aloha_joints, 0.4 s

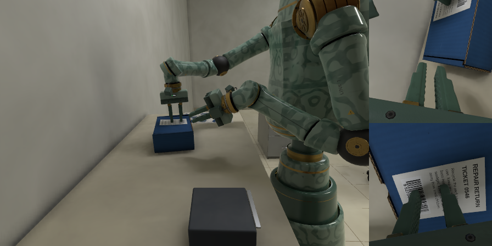R joints 68 1 -67 66 97 -120 -7, 509 12 87, -2 0 -100, 96 27 -2, 28. L joints -10 25 -28 139 -3 -61 -29, 407 147 135, 90 -19 -38, -40 -11 -91, 13. Torso joints 358. Base. Camera 270 866 349, 22 -93 -30, -97 -21 -7
[-0.180, 0.430, -0.492, 2.429, -0.059, -1.064, -0.507, 0.12, 1.180, 0.011, -1.175, 1.154, 1.685, -2.089, -0.127, 0.25, 0.358, 0.000, 0.000, 0.000]

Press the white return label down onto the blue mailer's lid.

[-0.199, 0.463, -0.465, 2.443, -0.048, -1.046, -0.499, 0.46, 1.177, 0.010, -1.176, 1.147, 1.679, -2.083, -0.134, 0.25, 0.358, 0.000, 0.000, 0.000]
